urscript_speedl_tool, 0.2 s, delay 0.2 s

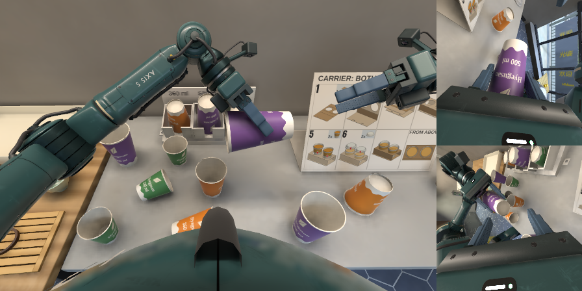R 247 246 331, -84 54 10, 51 70 50, 75. L 90 296 315, 66 64 -40, 6 -57 -82, 62. Base. Head 0 49. Camera 553, 0 75 66, 100 0 0

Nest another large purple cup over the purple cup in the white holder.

speedl(in_tool([0.031, -0.031, 0.096, 0.64, 0.03, -0.18]), a=5) # right
rq_move(81) # right
speedl(in_tool([0.007, 0.010, -0.013, -0.04, 0.05, -0.01]), a=5) # left
rq_move(113) # left
set_base([0.000, 0.000, 0.00])
set_head([0.00, 0.00])
